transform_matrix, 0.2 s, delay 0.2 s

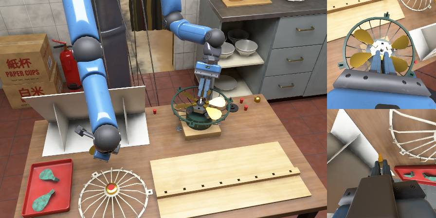R 496 -383 103, -54 12 -83, 53 -71 -45, 11. L 525 55 156, 31 -50 -81, -85 -53 0, 11. Base. Camera 1167 -622 901, -60 45 -67, 61 80 -1
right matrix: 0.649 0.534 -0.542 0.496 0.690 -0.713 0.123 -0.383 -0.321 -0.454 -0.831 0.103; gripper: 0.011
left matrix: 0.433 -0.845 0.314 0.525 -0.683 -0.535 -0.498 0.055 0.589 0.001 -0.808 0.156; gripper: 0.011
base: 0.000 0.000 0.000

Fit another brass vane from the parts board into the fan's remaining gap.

right matrix: 0.648 0.533 -0.544 0.497 0.690 -0.713 0.122 -0.383 -0.323 -0.454 -0.830 0.102; gripper: 0.000
left matrix: 0.438 -0.846 0.305 0.524 -0.686 -0.534 -0.494 0.057 0.580 0.007 -0.814 0.157; gripper: 0.001
